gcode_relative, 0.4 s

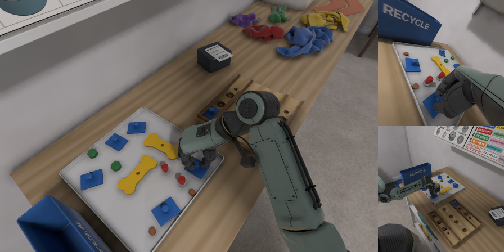R 564 -104 40, 0 0 -100, 79 61 0, 9, tips 19 40 149, 31 69 150, 8 68 149, -13 50 71. Base. Camera 362 101 573, 47 -42 -78, -69 -72 -3

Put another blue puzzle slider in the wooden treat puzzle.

G91 G1 X5.0 Y-14.7 Z51.5 A-0.1 B-0.2 C-0.5 S0.0
M100 (thumb) -0.3 1.7 -0.2
M100 (ring) 0.0 1.2 -2.9
